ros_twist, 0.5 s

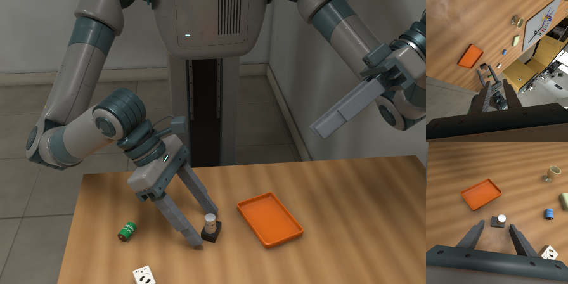R 627 -91 21, 27 50 -82, 88 -47 0, 72. L 639 106 228, 19 -79 -58, 83 -18 53, 34. Camera 1169 -151 615, -80 12 -59, 14 99 0

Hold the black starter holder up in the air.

right_twist: {linear: {x: 0.000, y: 0.002, z: 0.010}, angular: {x: 0.00, y: 0.00, z: 0.00}}
right_gripper: {position: 0.000}
left_twist: {linear: {x: 0.000, y: -0.005, z: -0.002}, angular: {x: 0.02, y: 0.00, z: -0.02}}
left_gripper: {position: 0.034}
